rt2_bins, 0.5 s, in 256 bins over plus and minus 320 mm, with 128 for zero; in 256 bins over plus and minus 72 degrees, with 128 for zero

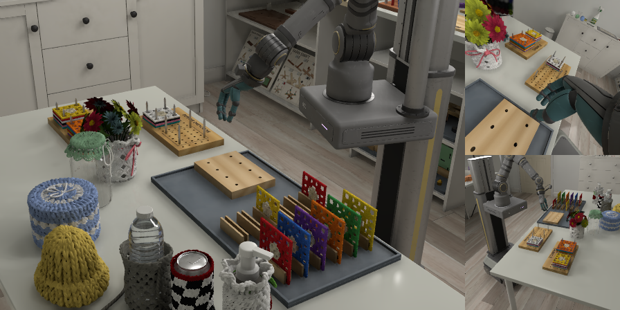R 459 119 139, 29 28 -92, 35 -92 -17, 19, tips 13 23 105, 18 56 106, 3 55 105. Base. Camera 867 1645 828, -24 -86 -45, -96 26 1

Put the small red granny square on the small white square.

0 108 171 131 95 133 203 193 128 128 128 128 128 128 128 128 128 128 128 128
